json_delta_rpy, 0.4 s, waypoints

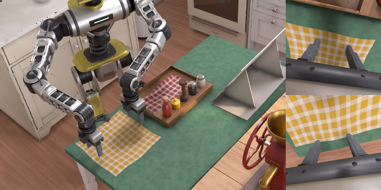R 561 -278 56, 0 0 -100, 96 28 0, 64. L 495 -54 56, 0 0 -100, 96 28 0, 64. Base. Camera 1703 -464 1320, -70 27 -67, 45 88 -12

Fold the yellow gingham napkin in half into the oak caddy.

{"right": {"position": {"x": -0.4, "y": 2.9, "z": -44.0}, "rotation": {"roll": 0.0, "pitch": 0.1, "yaw": 0.8}}, "left": {"position": {"x": -2.2, "y": 1.7, "z": -44.1}, "rotation": {"roll": 0.0, "pitch": 0.4, "yaw": 0.9}}}
